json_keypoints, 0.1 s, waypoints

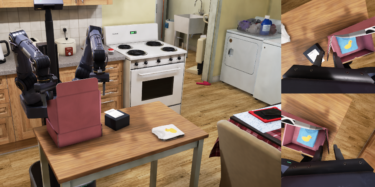R 523 -171 258, 11 4 -99, 47 -88 2, 36. L 517 132 257, 11 -4 -99, -44 -90 -1, 33. Base. Camera 2041 -494 943, -79 47 -38, 50 87 3
{"right": {"points": [510.2, -175.9, 377.0, 510.2, -146.5, 257.4, 536.5, -195.5, 258.3]}, "left": {"points": [503.6, 136.3, 376.5, 505.0, 107.6, 256.9, 528.3, 155.5, 257.6]}, "base": [0.0, 0.0, 0.000]}

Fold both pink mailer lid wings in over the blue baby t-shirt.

{"right": {"points": [517.3, -171.6, 377.2, 518.0, -143.6, 257.6, 543.0, -189.9, 258.4]}, "left": {"points": [510.9, 133.0, 376.7, 512.5, 104.0, 257.2, 535.6, 152.0, 257.8]}}
